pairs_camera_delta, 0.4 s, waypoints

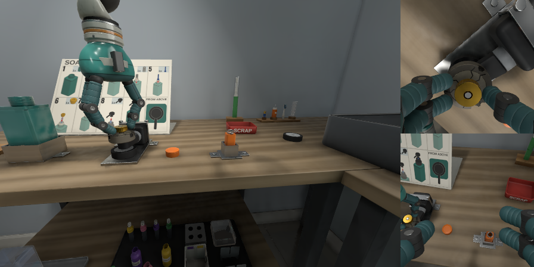R 35 -211 180, -22 41 88, 96 -8 27, 62, tips 0 -40 145, 12 39 146, -12 39 146. L -172 -20 304, 0 95 30, 60 -24 76, 28, tips 0 23 146, 12 -22 147, -12 -22 147. Base. Head 24 17. Camera 148, 0 -96 -29

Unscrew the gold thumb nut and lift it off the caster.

R: position x=+0 y=+0 z=+0 thumb thumb_x=+0 thumb_y=+0 thumb_z=+0 index index_x=+0 index_y=+0 index_z=+0 middle middle_x=+0 middle_y=+0 middle_z=+0 | L: position x=+0 y=+0 z=+1 rotation rx=+0.0 ry=+2.2 rz=+0.7 grip=-12 thumb thumb_x=+0 thumb_y=-6 thumb_z=+0 index index_x=+0 index_y=+6 index_z=+0 middle middle_x=+0 middle_y=+4 middle_z=+0 | base forward=+0 left=+0 turn_left=+0.0
